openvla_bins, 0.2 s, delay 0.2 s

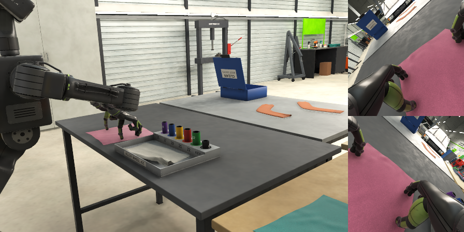R -217 93 1477, 6 97 24, 83 -18 53, 66, tips 15 6 124, 23 87 125, 6 87 125, -10 40 66, -21 39 59. L -327 56 1653, 7 97 24, -84 19 -51, 66, tips 14 -6 125, 23 -87 125, 6 -87 125, -10 -40 66, -21 -39 60. Base. Camera 439, -5 -97 -23

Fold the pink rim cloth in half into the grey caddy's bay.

128 128 128 128 128 128 32 129 136 127 128 120 127 128 120 127 128 128 128 128 128 128 128 128 128 128 128 128 176 128 128 128 128 128 128 128 128 128 128 128 128 128 128 128 128 128 128
